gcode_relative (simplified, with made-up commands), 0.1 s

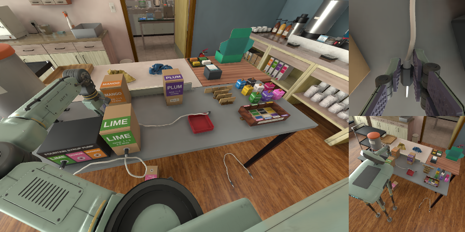R 781 191 855, 1 -7 -100, -86 50 -5, 16. Base. Camera 231 -26 1346, 64 -22 -74, -32 -95 0

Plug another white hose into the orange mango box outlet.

G91 G1 X-0.1 Y-1.3 Z1.5 A-0.7 B-0.7 C-4.2 S0.0
